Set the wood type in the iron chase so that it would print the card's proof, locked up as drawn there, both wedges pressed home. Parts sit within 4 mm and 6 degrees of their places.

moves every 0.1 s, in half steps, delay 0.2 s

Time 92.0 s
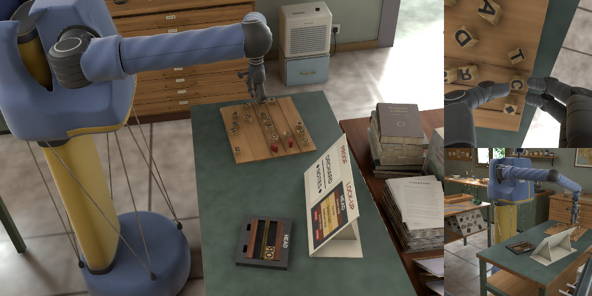C540 R516814701500600501471500596025t500475659i515523660m485523660e510687600

R498506502
hold
hold
hold
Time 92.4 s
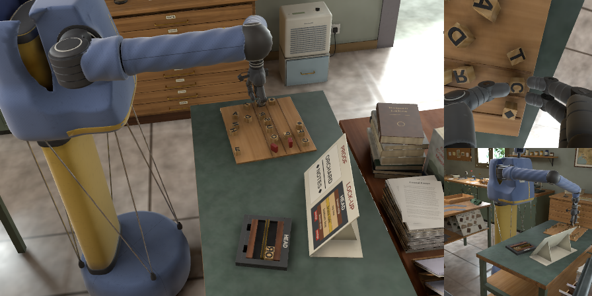C540 R515816701500600501471500596025t500475659i515523660m485523660e510688601

Rt500505500i500495500m500495500
hold
Ri500495500m500495500
Rt500499500i500499500m500499500
Rt500500499i500499499m500498499
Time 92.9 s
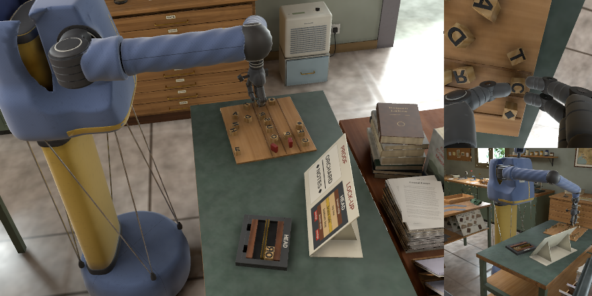C540 R515816701500600501471500596019t500478659i515520660m485520660e510688601

Rt500502498i500498498m500498498
R498494502
R498482502t500503499i500497499m500497499
R498466498e500476498
R498448494
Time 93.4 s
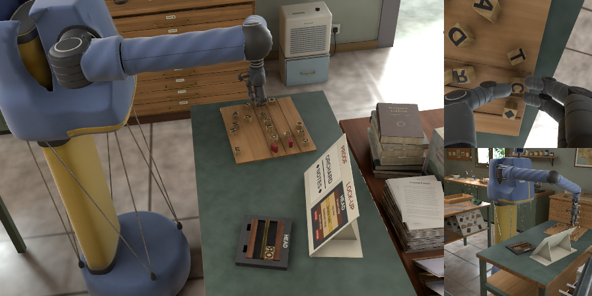C540 R516813701500600501471500596018t500478658i515519660m485519660e510687600

R497446480500496500500
R494462458500492500500
R499474430500488500500
R499488404498484502500e496482412
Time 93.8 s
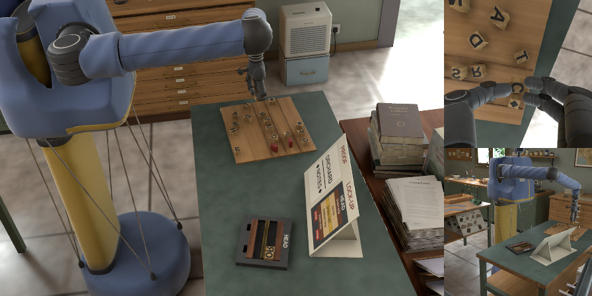C540 R515805696501600501469500595018t500478659i515519660m485519660e510680594

R498498388498482502500e493486398
R496498384500480502500e487486391
R498496382500480500500e483484391
R496500380498480500500e477486389
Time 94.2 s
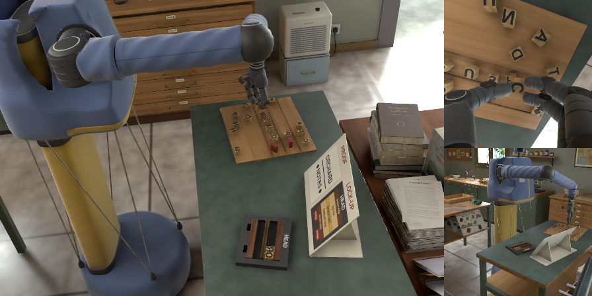C540 R516804670500600501455499589018t500478659i515519660m485519660e508676573

R498498382498480500500e473488389
R498498382498482502500e469490392
R500496382498482502500e465490394
R498500382498480502500e459490392
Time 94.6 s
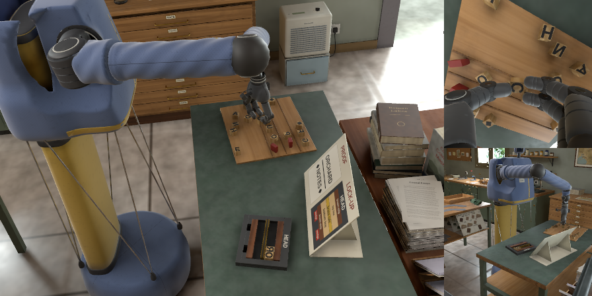C540 R516803648501600501444500583018t500478659i515519660m485519660e503672549

R498498382500480500500e453492394
R498496380500480500500e447492393
R496498380498480500500e445492399
R496498382498482500500e443498405
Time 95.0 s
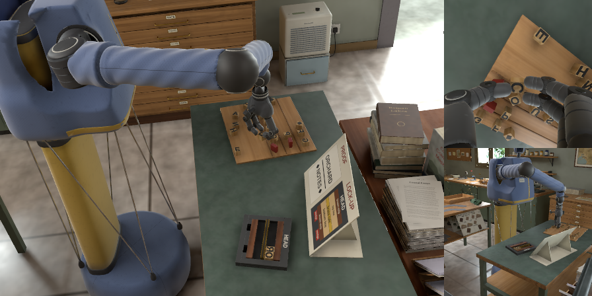C540 R516804622500600501432499574018t500478659i515519660m485519660e493670526

R498496382498482500500e439498407
R500498382498480500500e436498413
R498498382498480500500e430498412
R498498382500480500500e428500418
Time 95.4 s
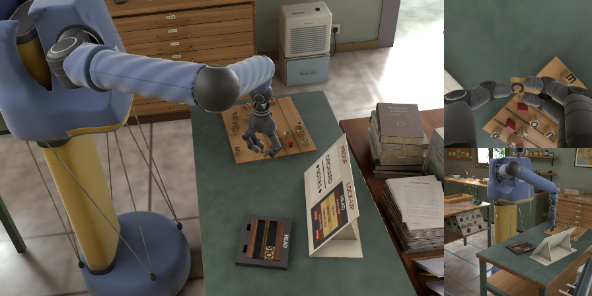C540 R517804596500600501422500563018t500478659i515519660m485519660e480669506

R498496382500482500500e426500422
R498496382498482500500
R498498382498480500500e420528422
R498498382498480500500e418540424
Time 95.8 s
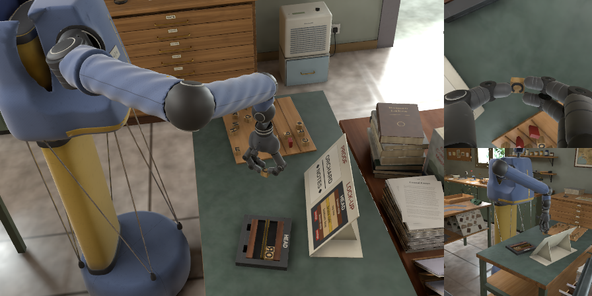C540 R517804570500600501414500551018t500478659i515519660m485519660e464668488

R496498380498480500500e421528436
R498496382498482500500e425510446
R498496384498482500500e428508452
R498498382498480500500e434512459
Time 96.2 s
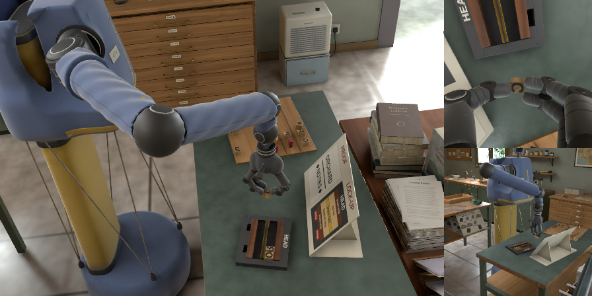C540 R517804544500600501407499538018t500478659i515519660m485519660e447673474

R500498384498480500500e438510463
R498500384498482500500e443510469
R497506398498484500500
R498516420498486498500e461528478
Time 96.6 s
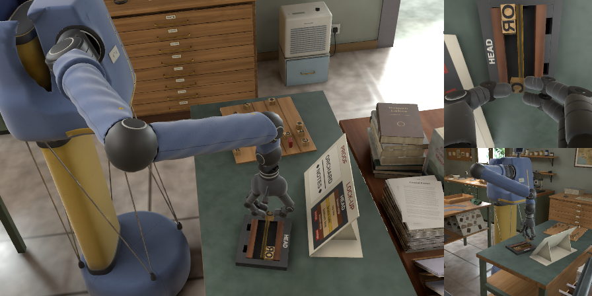C540 R517804516499600501403499523018t500478659i515519660m485519660e433675465

R499520444498490498500e475534485
R497518472e490522494
R498510490e504512502
R498502500498500500500e502506500
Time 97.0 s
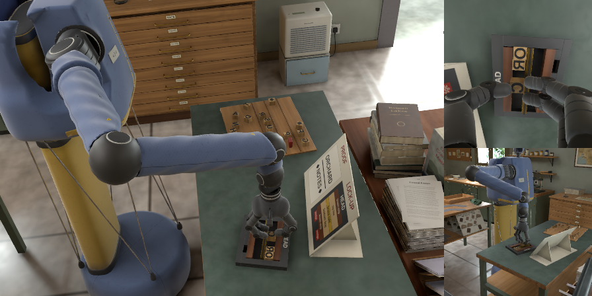C540 R518809505500600501401500517018t500478659i515519660m485519660e427680462

hold
hold
hold
R500502502
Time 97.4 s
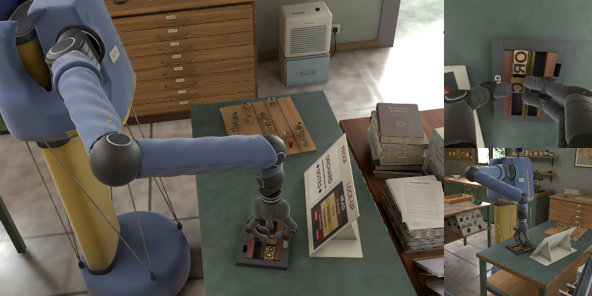C540 R518809505500600501401500517018t500478659i515519660m485519660e427681462

R500508504
R498508504
R496506502
R492502502
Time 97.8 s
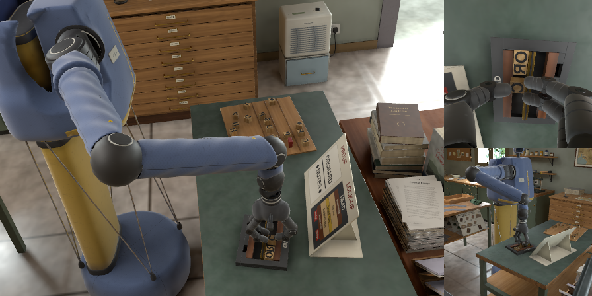C540 R518811505500600501401500517018t500478659i515519660m485519660e428681462

R490500502
R492500500
R496502500
R498506500
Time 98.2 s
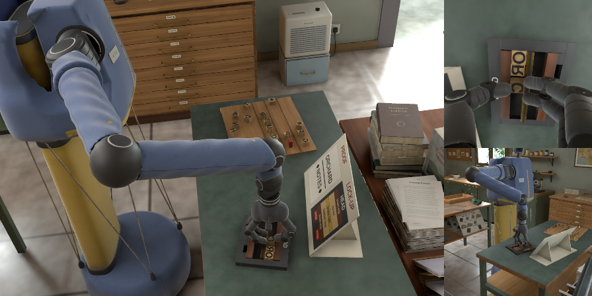C540 R517812505500600501401500517018t500478659i515519660m485519660e427682462

R498508498
R500508496
R500506496
R500504500
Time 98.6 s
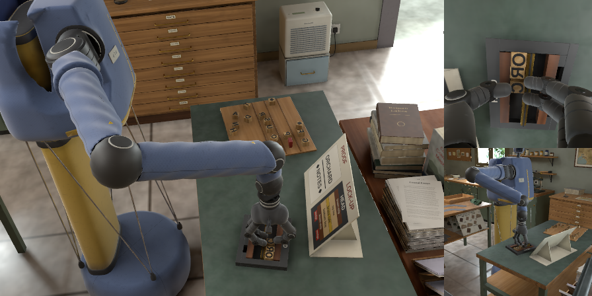C540 R517815504500600501401500517018t500478659i515519660m485519660e427682462

R498502502
hold
hold
Rt500502499i500499500m500499500
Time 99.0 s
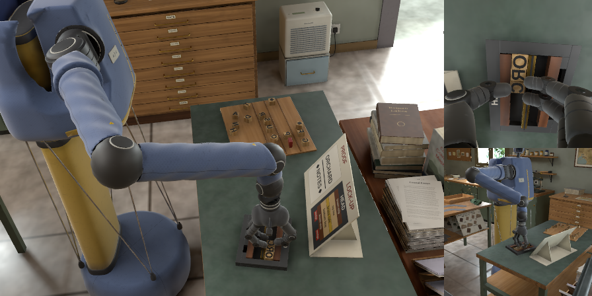C540 R517815504500600501401500517018t500478659i515519660m485519660e427683462

Rt500500499i500500501m500500501
Rt500498500i500502500m500502500
Rt500497500i500503500m500503500
Ri500504500m500504500
hold
Ri500503501m500503501
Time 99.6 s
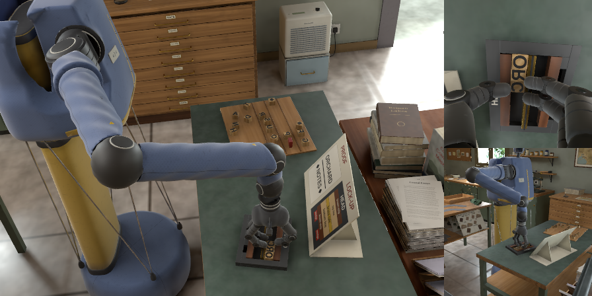C540 R517815504500600501401500517022t500475659i515520659m485520659e428683462

Ri500503501m500503501
R496494502
R496484504m500503501
R495472514500498500500i500502501
R493464530500496500500i500501500
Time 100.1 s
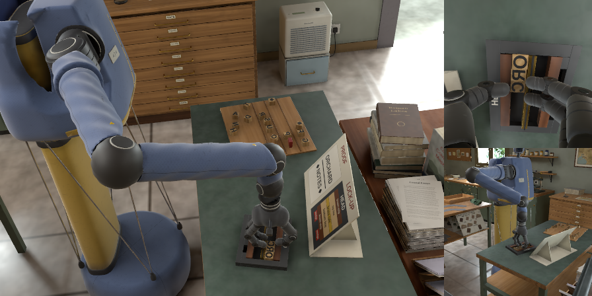C540 R517815504500600501401500517026t500475659i515523660m485523660e427683462

R489468556498494500500m500499500e514488507
R486480583498492500500m500499500e525488511
R481492603500488500500t500501500e537492518
R478498613500486500500e545496522
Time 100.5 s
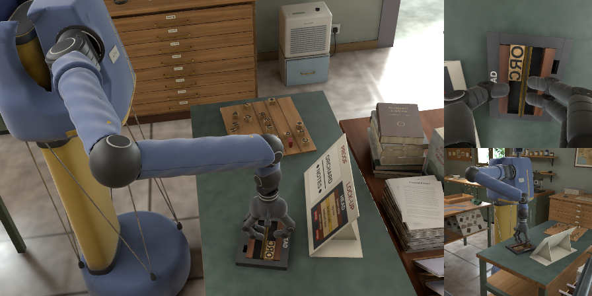C540 R515809514500600500401500513026t500474659i515524660m485523660e429680463

R476498617500486500500e551496527
R476496619502488500500e555496531
R478496619502488500500e560494535
R478496619502486502500
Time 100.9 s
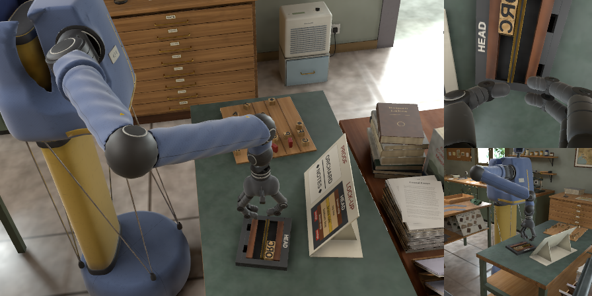C540 R510809539501600500400501503025t500475659i515524660m485523660e440678469

R476498621502486502500
R476498619500486500500
R476498619500486500500e573498556
R478496619502486500500e575494564
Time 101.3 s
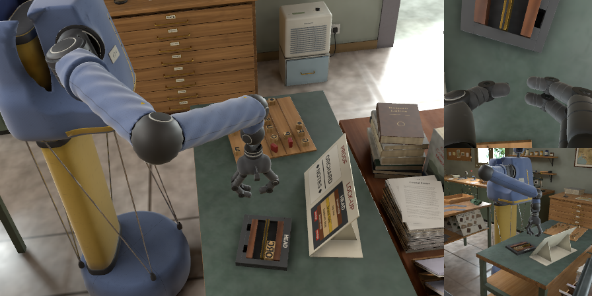C540 R506809560500600500400500494025t500475659i515524660m485523660e455678479

R478496619502486500500e573498566
R476496619502486500500e573502572
R476498619500488500500e574506578
R476498621500486500500e576504588
